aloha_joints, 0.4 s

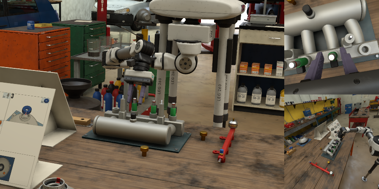R joints 81 87 -72 131 -101 88 48, 678 -106 127, 47 0 -89, 0 -100 0, 36. Torso joints 627. Base. Camera 2263 427 575, -92 -29 -24, -31 95 4
[1.414, 1.520, -1.248, 2.282, -1.765, 1.529, 0.844, 0.33, 0.627, 0.000, 0.000, 0.000]

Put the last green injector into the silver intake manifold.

[1.445, 1.590, -1.106, 2.169, -1.623, 1.588, 0.741, 0.33, 0.627, 0.000, 0.000, 0.000]
